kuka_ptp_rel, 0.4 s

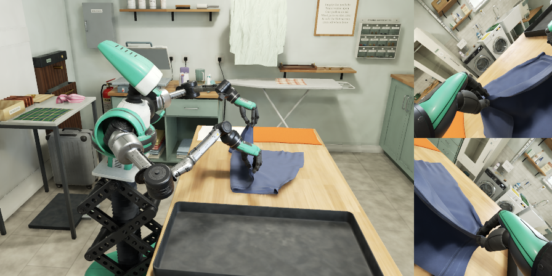R joints 71 47 -53 111 45 -79 45, 578 -148 248, 14 1 -99, 98 14 14, 0, tips 16 38 125, 22 50 126, 8 49 126, -12 47 121, -28 49 109. L joints 104 55 -79 112 62 -65 47, 578 136 339, 24 -6 -97, -93 26 -25, 0, tips 15 -37 125, 23 -51 126, 1 -51 127, -13 -47 122, -28 -49 109. Torso joints 220. Base. Camera 506 -1431 879, -8 93 -37, 100 9 0

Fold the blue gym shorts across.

R: PTP_REL {A1 -0.95, A2 -0.56, A3 -0.47, A4 -2.41, A5 -2.03, A6 3.19, A7 -0.86}
L: PTP_REL {A1 -3.09, A2 -3.01, A3 -1.16, A4 -5.29, A5 -3.97, A6 4.56, A7 -0.56}
